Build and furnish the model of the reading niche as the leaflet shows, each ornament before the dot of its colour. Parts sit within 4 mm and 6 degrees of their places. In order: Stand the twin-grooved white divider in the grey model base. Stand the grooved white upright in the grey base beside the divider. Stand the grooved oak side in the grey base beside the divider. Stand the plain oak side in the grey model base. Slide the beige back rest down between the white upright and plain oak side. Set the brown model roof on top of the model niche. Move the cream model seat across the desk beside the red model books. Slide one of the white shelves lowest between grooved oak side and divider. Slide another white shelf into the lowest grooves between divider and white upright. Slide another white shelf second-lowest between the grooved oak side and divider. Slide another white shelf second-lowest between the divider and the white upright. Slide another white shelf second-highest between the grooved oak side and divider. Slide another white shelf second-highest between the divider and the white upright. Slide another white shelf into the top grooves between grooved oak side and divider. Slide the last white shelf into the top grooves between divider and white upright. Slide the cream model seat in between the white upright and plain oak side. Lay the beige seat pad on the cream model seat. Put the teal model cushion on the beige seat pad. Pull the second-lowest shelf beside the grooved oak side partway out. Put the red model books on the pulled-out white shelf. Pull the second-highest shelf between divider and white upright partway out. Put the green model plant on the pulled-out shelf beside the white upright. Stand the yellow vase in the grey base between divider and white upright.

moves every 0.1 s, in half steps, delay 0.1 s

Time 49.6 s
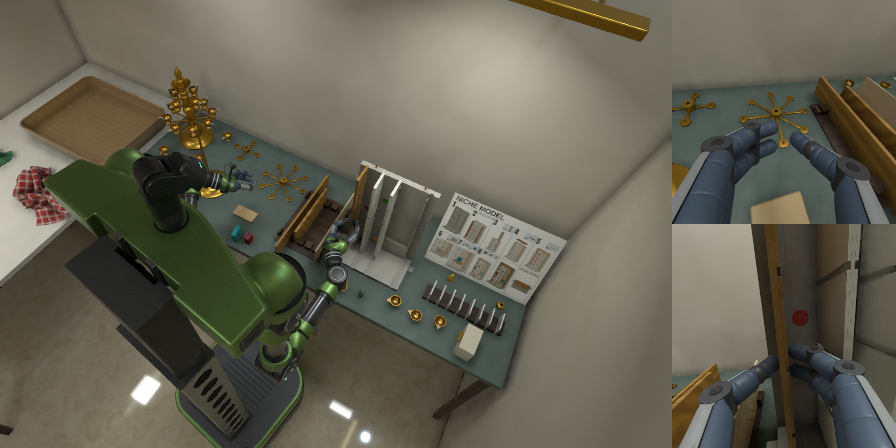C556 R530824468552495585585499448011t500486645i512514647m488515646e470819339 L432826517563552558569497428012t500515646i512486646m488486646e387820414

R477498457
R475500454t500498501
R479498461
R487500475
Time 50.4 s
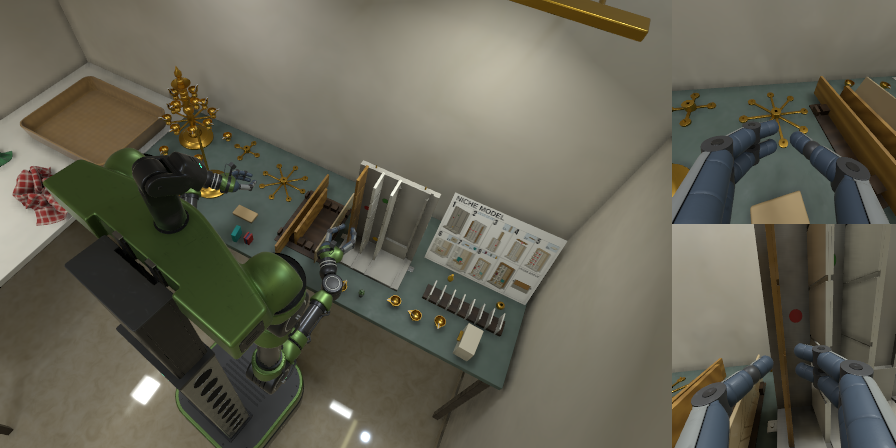C556 R526824460552495585585500448023t500480646i512519647m488519646e465818331 L432826517563552558569497428012t500515646i512486646m488486646e387820414

hold
hold
hold
R486500500489498507500t500505500i500496500m500497500
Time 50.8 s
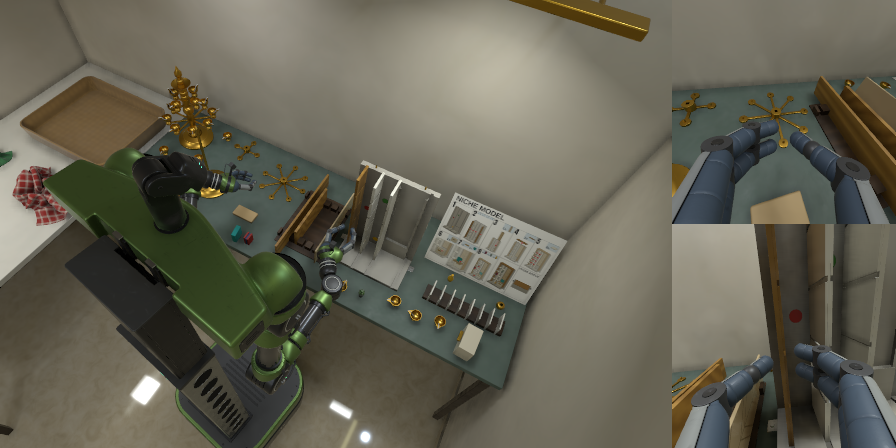C556 R525824460552495585585500448023t500480646i512519647m488519646e464818331 L432826517563551558569497428012t500515646i512486646m488486646e387820414

R469504504475498513500i500495500m500496500
R448506515459498519500
R436508526446498525500t500503499i500498499m500499500
R432508545437500529500t500501500i500499500m500498500
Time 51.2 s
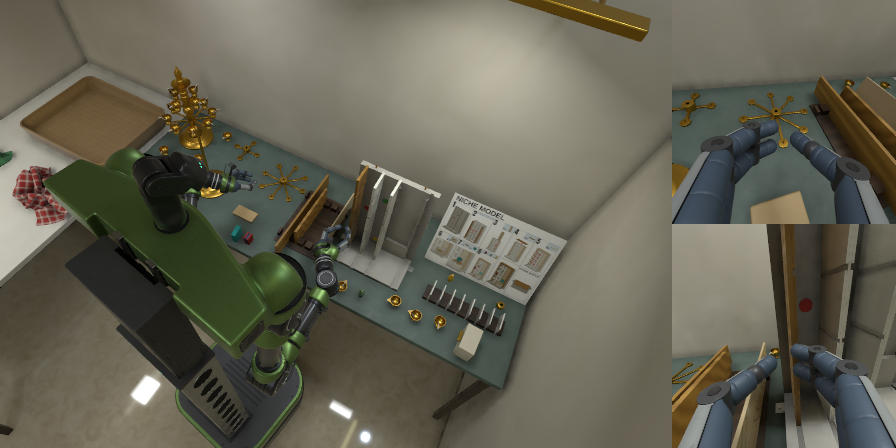C556 R518826462550516585586497450014t500484646i512515647m488516646e465818329 L432826517563551558569498428012t500515646i512486646m488486646e387820414

R436510561432502533500
R440512578429506534500
R443514587428508533500
R443516592428510533500
